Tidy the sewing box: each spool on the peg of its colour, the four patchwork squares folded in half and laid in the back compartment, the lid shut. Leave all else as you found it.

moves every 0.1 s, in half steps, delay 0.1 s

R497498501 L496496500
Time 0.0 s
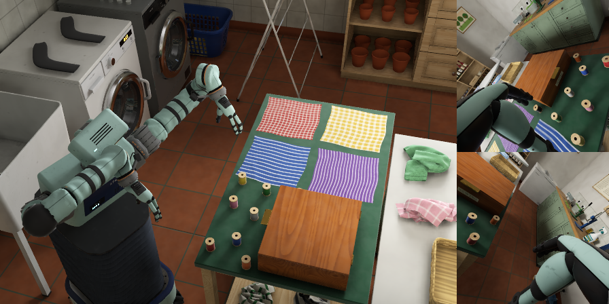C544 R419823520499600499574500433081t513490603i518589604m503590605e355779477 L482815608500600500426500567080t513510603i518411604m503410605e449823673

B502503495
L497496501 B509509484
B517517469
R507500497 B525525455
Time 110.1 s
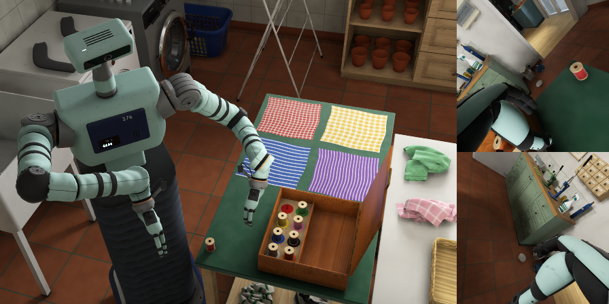C544 R430823489499600500540500408081t513490603i518589604m503590605e361746479 L498860539500600500532500595043t513489604i518433605m503432606e488825630

L406498474501518503500e489520472
L414500477499520502500e490520471
L424498478499520502500e490518471
L436498483499518502500
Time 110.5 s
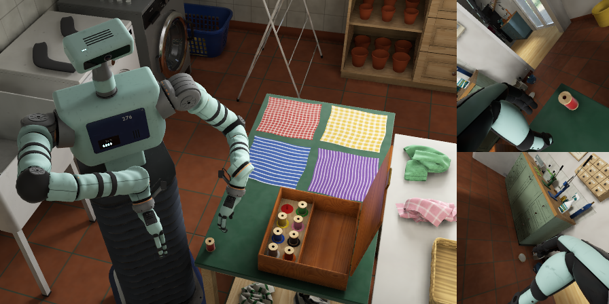C544 R430823489499600500540500408081t513490603i518589604m503590605e361746479 L477860533500600500545500589043t513489604i518433605m503432606e485830624

L447500487500516500500
L461508491500512500500
L472518493499508502500
L480536495
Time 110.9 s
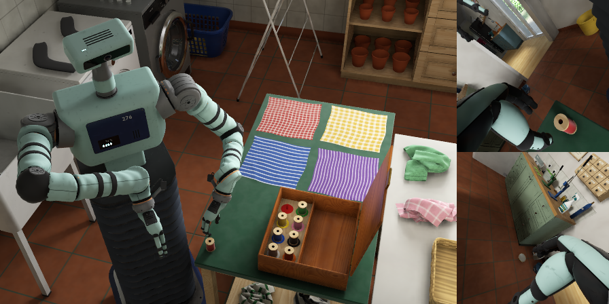C544 R430823489499600500540500408081t513490603i518589604m503590605e361746479 L466861530500600500556500583043t513489604i518433605m503432606e484832619

L485552498500502500500
L491556499e467516504
L496550502e470514503
L499540502e480508502
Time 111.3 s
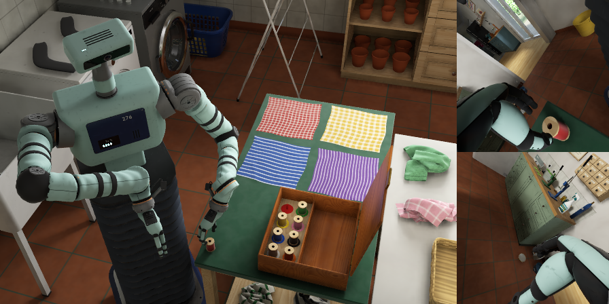C544 R430823489499600500540500408081t513490603i518589604m503590605e361746479 L463872529500600500558500582043t513489604i518433605m503432606e478835619

L499532502e486506501
L499522502
L499514502
L497504501
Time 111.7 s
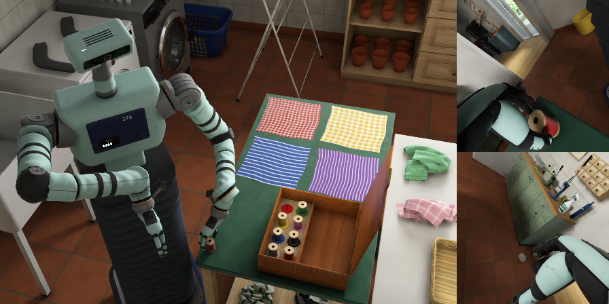C544 R430823489499600500540500408081t513490603i518589604m503590605e361746479 L463880529500600500558500582043t513489604i518433605m503432606e475837619

L497500501
hold
hold
Lt500497500i500503500m500503500
Lt500495500i500505500m500506500
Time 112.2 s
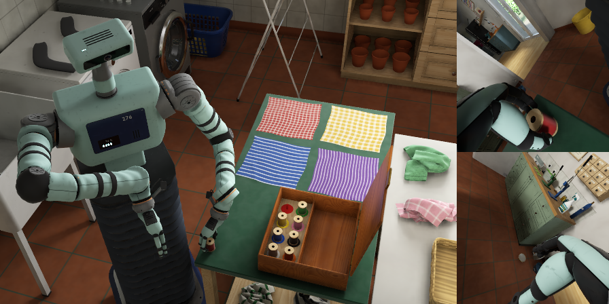C544 R430823489499600500540500408081t513490603i518589604m503590605e361746479 L463881529500600500558500582043t513489604i518433605m503432606e474837619

Lt500495500
Lt500495500i500505500m500506500
Lt500496500i500505500m500506500
Lt500496500i500505500m500506500
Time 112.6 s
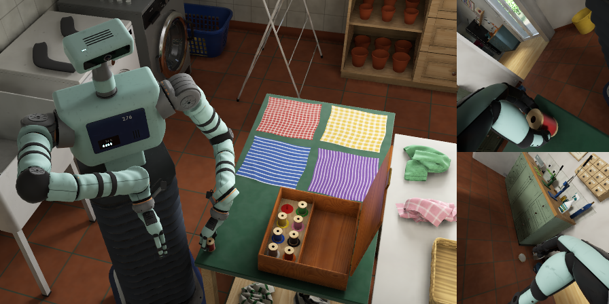C544 R430823489499600500540500408081t513490603i518589604m503590605e361746479 L463881529500600500558500582032t513483605i518438605m503439606e474837619

Lt500496500i500505500m500506500
Lt500501500i500505500m500501500
Lt500497499i500501499m500502499
Lt500492498i500503499m500502498
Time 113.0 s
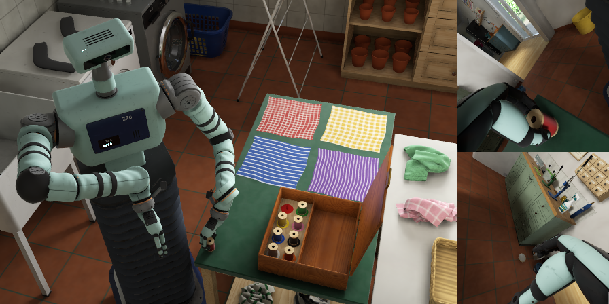C544 R430823489499600500540500408081t513490603i518589604m503590605e361746479 L463881529500600500558500582027t513483605i518443606m503443606e474837619

Lt501487497i500504498m500503498
Li500506499m500504499
hold
hold
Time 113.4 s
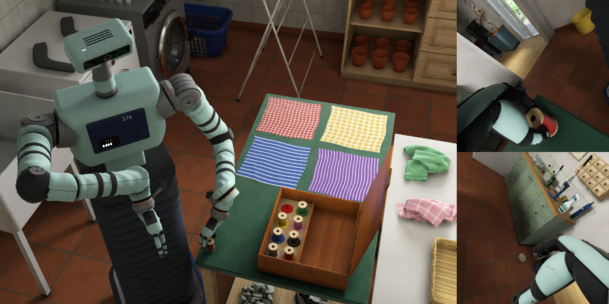C544 R430823489499600500540500408081t513490603i518589604m503590605e361746479 L463881529500600500558500582025t513480604i518442605m503443605e474837619

L497474501i499507498
L497450501
L499440502
L499438502e522490494
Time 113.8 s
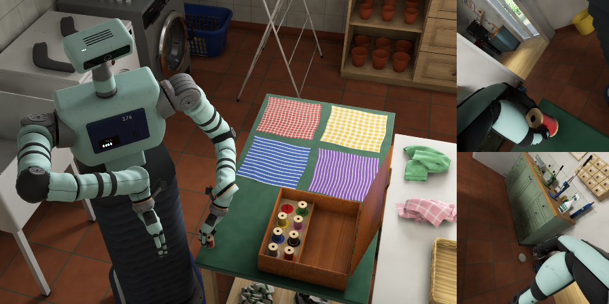C544 R430823489499600500540500408081t513490603i518589604m503590605e361746479 L463874529500600500558500582025t513481604i517442605m503444606e476836619

L502430501e527488490
L502424504e537484489
L506434506
L512452507500498500500
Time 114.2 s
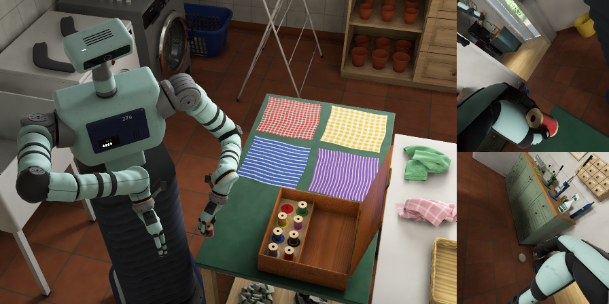C544 R430823489499600500540500408081t513490603i518589604m503590605e361746479 L464859530500600500558500582025t513481604i517442605m503444606e483833618

L521472512500494500500
L531488518502490501500
L543494526500488500500e502488532
L556496531500488500500e500486539
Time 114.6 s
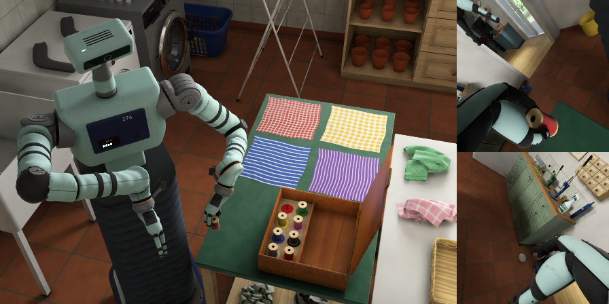C544 R430823489499600500540500408081t513490603i518589604m503590605e361746479 L470854533500600500553500585025t513481604i517442605m503444606e488829620

L566496537500488500500e505478543
L574496539500486500500e506474545
L581498544501486498500e505474543
L585498546501488498500e506474541
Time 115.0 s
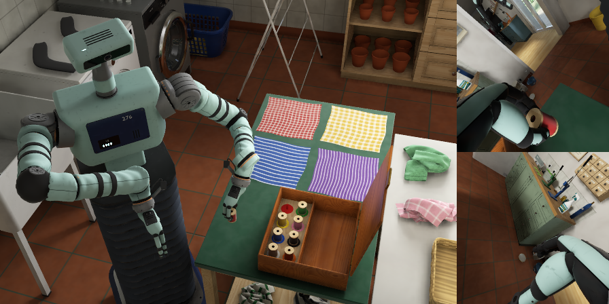C544 R430823489499600500540500408081t513490603i518589604m503590605e361746479 L486854541499600500544501590025t513481604i517442605m503444606e488825630

L586496547501488498500e505474535
L586496547501488498500e505476531
L585496546501488498500e505480524
L581498544501488498500
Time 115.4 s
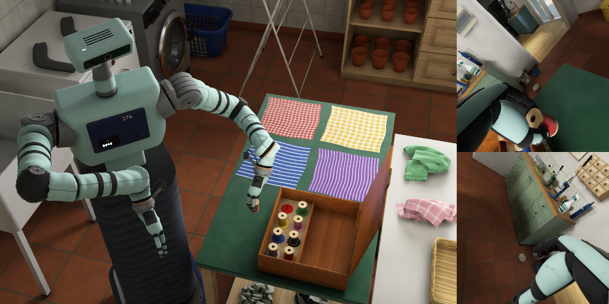C544 R430823489499600500540500408081t513490603i518589604m503590605e361746479 L506854551499600500536500593025t513481604i517442605m503444606e489819638

L574496539501488498500
L568496538501488498500
L558496532499488497500
L549498527499490497500t500490498
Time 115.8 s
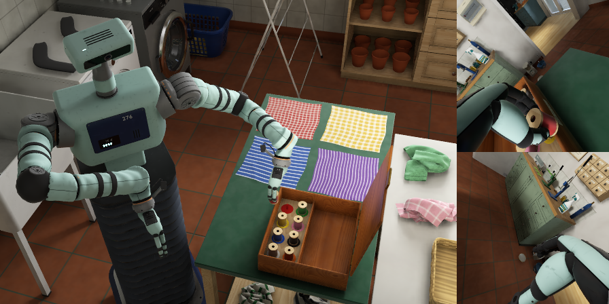C544 R430823489499600500540500408081t513490603i518589604m503590605e361746479 L523854560499600500527500596025t513481604i517442605m503444606e491815641

L540502523501492498500e502502497
L531508518500494500500
L522526513500496500500
L515542509
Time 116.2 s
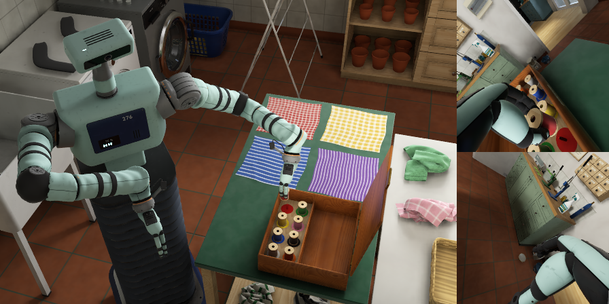C544 R430823489499600500540500408081t513490603i518589604m503590605e361746479 L532856565499600499522501598025t513481604i517443605m503444606e492815641

L506534506
L500518504
hold
hold
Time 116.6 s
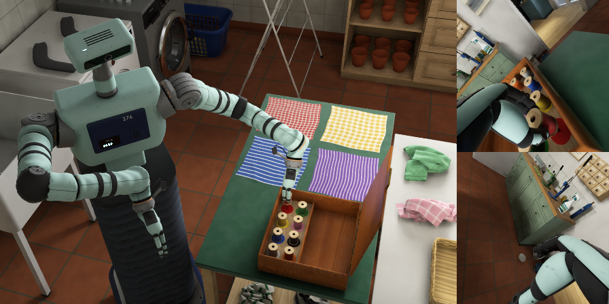C544 R430823489499600500540500408081t513490603i518589604m503590605e361746479 L533863566500600500521500598025t513481604i517443605m503444606e490818639

hold
L497498498
L498504496
L498506496
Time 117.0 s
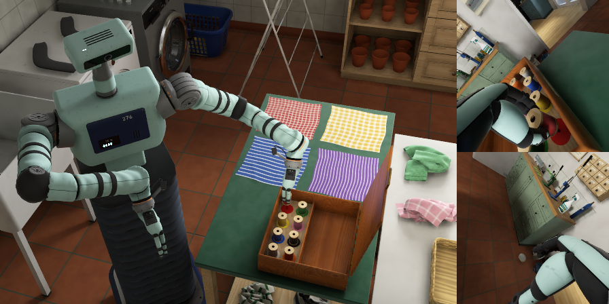C544 R430823489499600500540500408081t513490603i518589604m503590605e361746479 L533864565500600500521500598025t513481604i517443605m503444606e490818639

L498506499
L497508501
L497508501
L497506501
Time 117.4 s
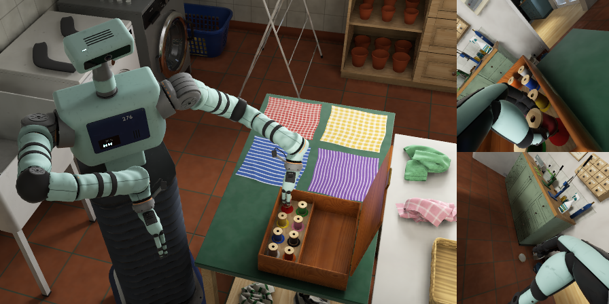C544 R430823489499600500540500408081t513490603i518589604m503590605e361746479 L533866565500600500521500598025t513481604i517443605m503444606e490819638

L497506501
L497508501
L497508501
L496508502
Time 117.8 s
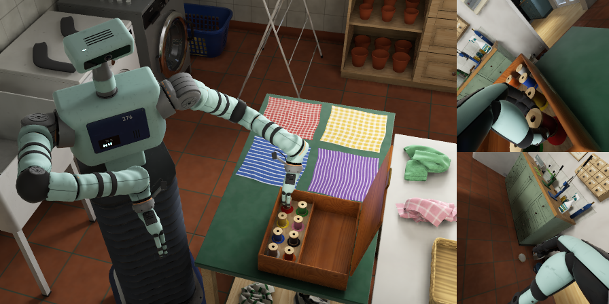C544 R430823489499600500540500408081t513490603i518589604m503590605e361746479 L533869565500600500521500598025t513481604i517443605m503444606e489820637

L496508502
L499508502
L499506502
L497506501
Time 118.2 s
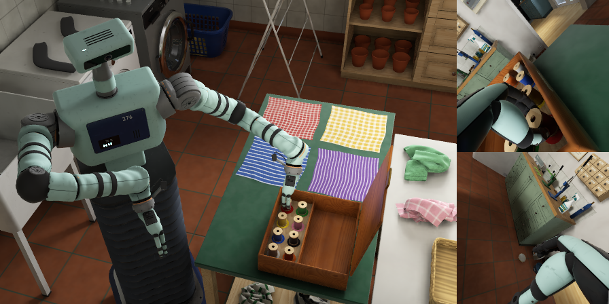C544 R430823489499600500540500408081t513490603i518589604m503590605e361746479 L533871565500600500521500598025t512481604i517443605m503444606e488821636

L497504501
hold
hold
Lt500491498i500506499m501504498
Lt500496499i500503499m500502499
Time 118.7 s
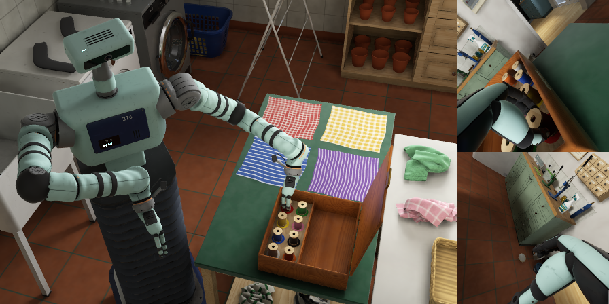C544 R430823489499600500540500408081t513490603i518589604m503590605e361746479 L533872565500600500521500598025t512481604i517443605m503444605e488822636

Lt500501500i500499500m500499500
Lt500501500
Lt500501500i500498500m500498500
Lt500502500i500498500m500497500
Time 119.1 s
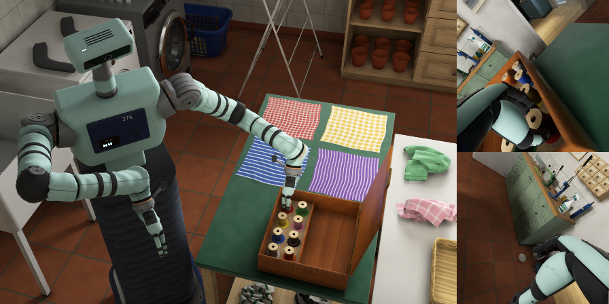C544 R430823489499600500540500408081t513490603i518589604m503590605e361746479 L533872565500600500521500598028t512483604i517441605m503443605e488822636

Lt500504500i500496500m500496500
Lm500496500
Lt500502500m500495500
Li500498500
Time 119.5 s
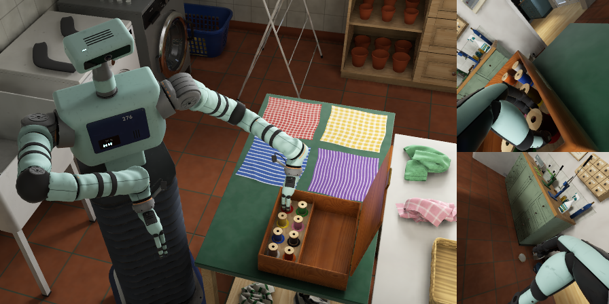C544 R430823489499600500540500408081t513490603i518589604m503590605e361746479 L533872565500600500521500598035t512486604i518438605m503438605e488822636

hold
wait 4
L498496499
L498492499
L497486501
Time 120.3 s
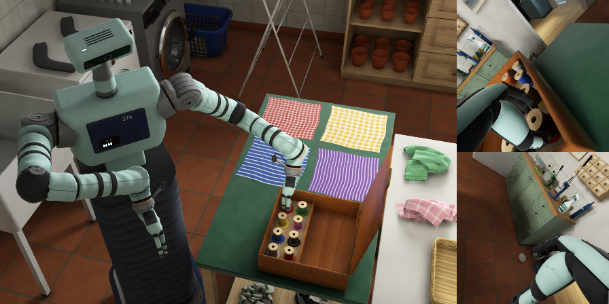C544 R430823489499600500540500408081t513490603i518589604m503590605e361746479 L533872565500600500521500598038t512486604i518436605m503435605e488822636

L496480502
L497472501
L497464501e506490506
L496472502
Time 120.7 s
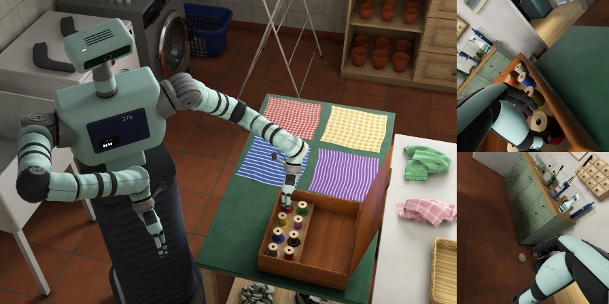C544 R430823489499600500540500408081t513490603i518589604m503590605e361746479 L533869565500600500521500598038t512486604i518436605m503435605e489820637

hold
hold
L498470499
L498442496
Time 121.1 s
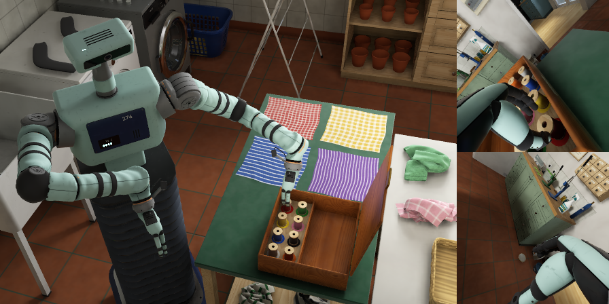C544 R430823489499600500540500408081t513490603i518589604m503590605e361746479 L533865565500600500521500598038t512486604i518436605m503435605e489819638

L496438495500496500500
L492442493500492500500
L490444489500484500500
L489446484500476500500e505488508
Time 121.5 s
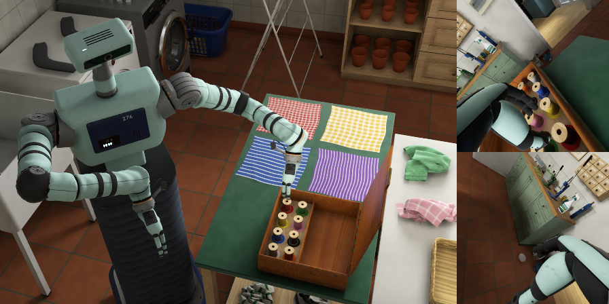C544 R430823489499600500540500408081t513490603i518589604m503590605e361746479 L533853564500600500518500598038t512486604i518436605m503435605e493813641

L484450479500474500500
L479452473500474500500
L473456470500472500500
L473462468497472501500
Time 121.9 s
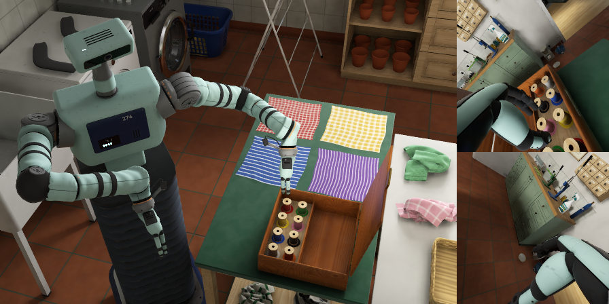C544 R430823489499600500540500408081t513490603i518589604m503590605e361746479 L530842559500600501499499600038t512486604i518436605m503435605e495810643

L470468464497474501500
L469474463500476500500
L468482464500478500500e513506478
L471488467500482500500
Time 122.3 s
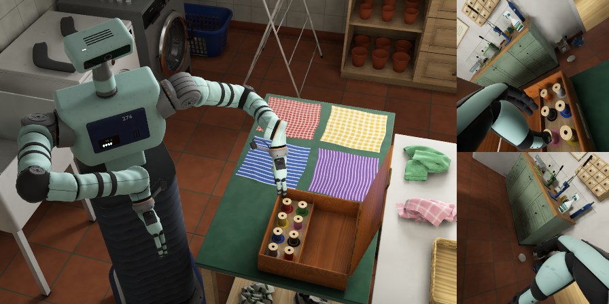C544 R430823489499600500540500408081t513490603i518589604m503590605e361746479 L524836551500600501478500598038t512486604i518436605m503435605e498808641

L482494480500490500500
hold
L496496502497500501500
hold
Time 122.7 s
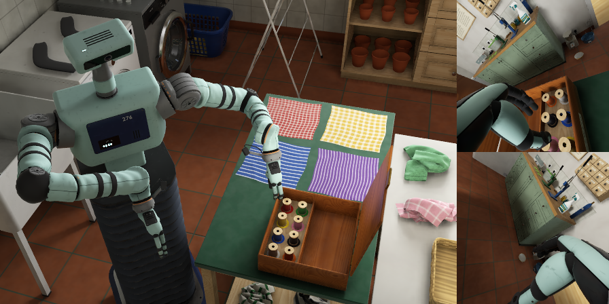C544 R430823489499600500540500408081t513490603i518589604m503590605e361746479 L520835546500600501470499595038t512486604i518436605m503435605e500809637

hold
hold
B499501505
B498503515
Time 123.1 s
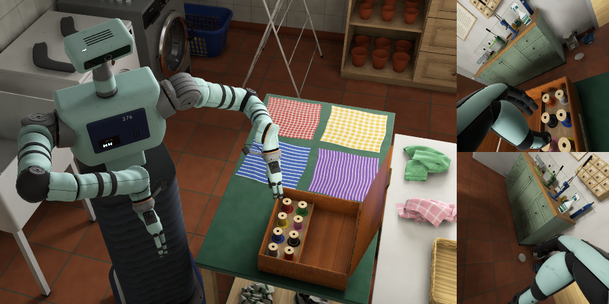C544 R430823489499600500540500408081t513490603i518589604m503590605e361746479 L520835546500600500470500595038t512486604i518436605m503435605e499809638

B496506526
B494508536
L501498505500500500500 B492510545
B490511553
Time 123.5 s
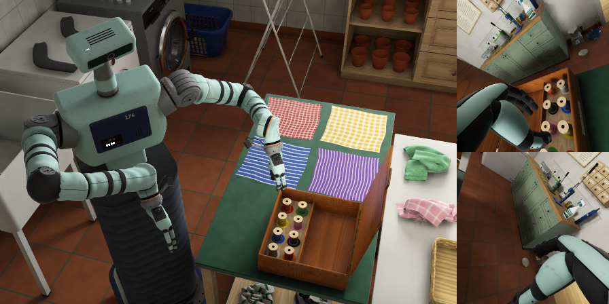C544 R438823494499600500547500412081t513490603i518589604m503590605e371746480 L524835558500600500463500593038t512486604i518436605m503435605e496809649

B489513560
B488514567
L496496500 B487515572
B486515575
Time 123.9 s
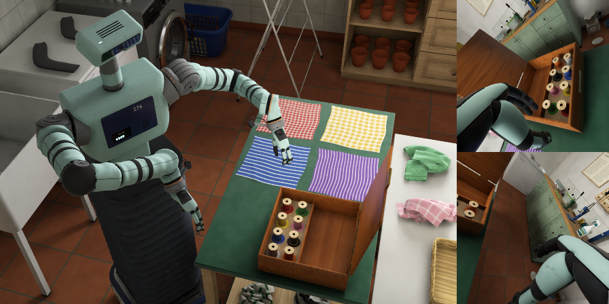C544 R457823512499600500562500422081t513490603i518589604m503590605e392746485 L529835590500600500446500584038t512486604i518436605m503435605e485809674

B486516577
B486516577
B486516576
B487515574
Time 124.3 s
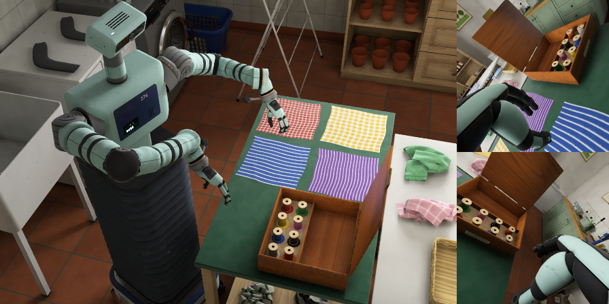C544 R475823539499600499579500439081t513490603i518589604m503590605e419746497 L526835632500600500428500569038t512486604i518436605m503435605e464809702

B487514570
B488513564
B490512557
B492510549
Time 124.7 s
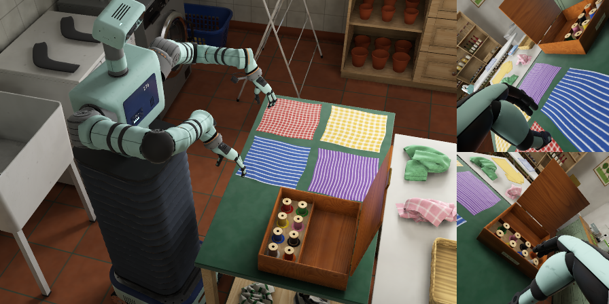C544 R485823566499600499590500457081t513490603i518589604m503590605e439746513 L515835668500600500414500552038t512486604i518436605m503435605e440809723

B493509540
B495507530
B496504520
B498502510
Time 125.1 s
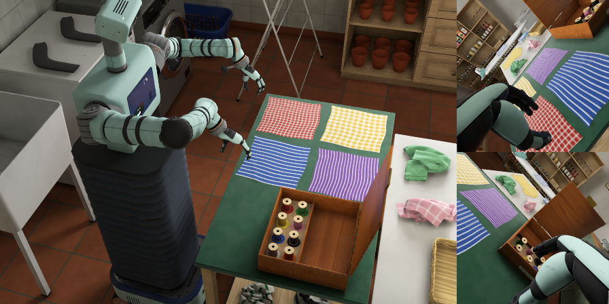C544 R489823583500600499595500469081t513490603i518589604m503590605e450746525 L506835688500600500409500541038t512486604i518436605m503435605e424809733

B500505502
B500514499
B499526500
B499537500
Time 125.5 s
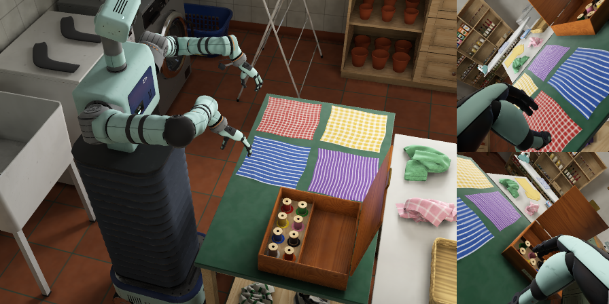C544 R489823586500600500596500471081t513490603i518589604m503590605e452746529 L504834692500600501408500539038t512486604i518436605m503435605e422809737

B499547500
B499554500
B499558500
B499559500
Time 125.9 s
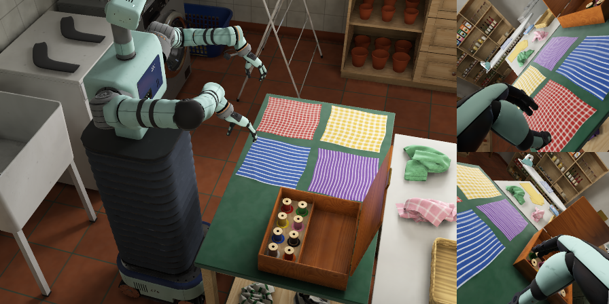C544 R495823607500600499596500471081t513490603i518589604m503590605e458746549 L510835713500600500408500539038t512486604i518436605m503435605e427809756

B499558500
B499554500
B499547500
B500537500
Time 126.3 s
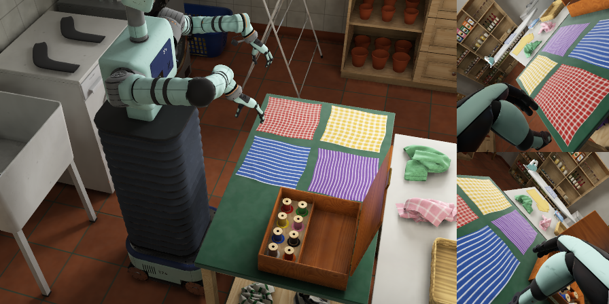C544 R503823632500600499596500471081t513490603i518589604m503590605e465746573 L518835737500600500408500539038t512486604i518436605m503435605e434809781

B500526500
B499514500
hold
hold
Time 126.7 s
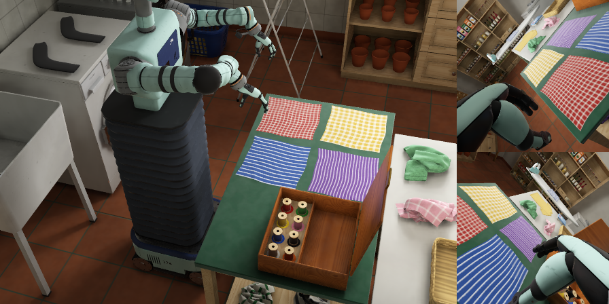C544 R506823644499600499596500471081t513490603i518589604m503590605e468746584 L521835750500600500408500539038t512486604i518436605m503435605e438809792

hold
hold
hold
hold
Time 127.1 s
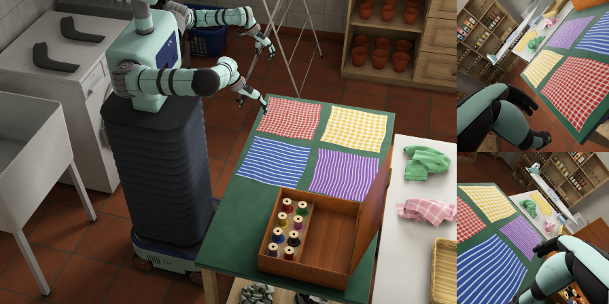C544 R505823642500600499596500471081t513490603i518589604m503590605e468746584 L520834748500600500408500539038t512486604i518436605m503435605e438809792

hold
hold
hold
R502514480t500505501i500495501m500494500
